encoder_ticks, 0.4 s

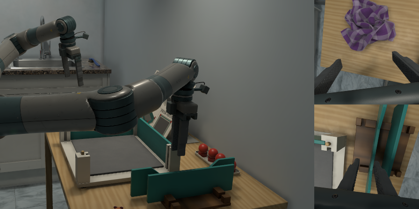R joints 102 40 -89 80 98 -100 41, 685 -299 141, -1 1 -100, 0 -100 -1, 37. L joints 125 69 -94 120 -79 110 -114, 478 434 238, 16 18 -97, 29 -95 -13, 128. Torso joints 536. Base. Camera 192 -1275 565, 38 89 -25, 93 -38 5
3204,2507,1033,2963,3160,915,2512,37,3465,2830,979,3410,1145,3303,748,128,536,0,0,2048

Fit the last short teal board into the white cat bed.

3209,2542,1013,2881,3144,915,2392,37,3465,2830,979,3410,1146,3304,747,128,535,0,0,2048
